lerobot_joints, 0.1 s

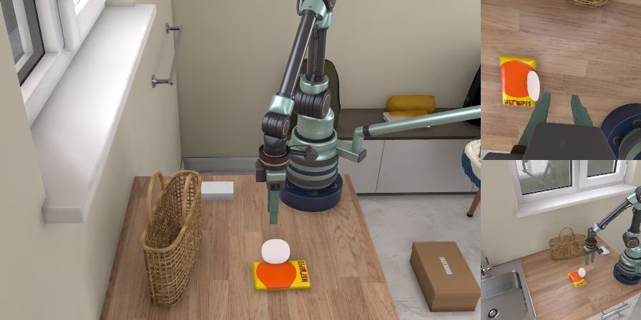R joints -11 -4 144 41 59, 249 48 107, -2 0 -100, -74 -67 2, 32. Camera 1074 596 881, -66 -52 -54, -62 79 0
{"j1.pos": -10.9, "j2.pos": -4.4, "j3.pos": 144.1, "j4.pos": 41.4, "j5.pos": 59.1, "grip.pos": 40}

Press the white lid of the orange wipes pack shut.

{"j1.pos": -10.9, "j2.pos": 0.0, "j3.pos": 144.4, "j4.pos": 37.9, "j5.pos": 59.3, "grip.pos": 40}
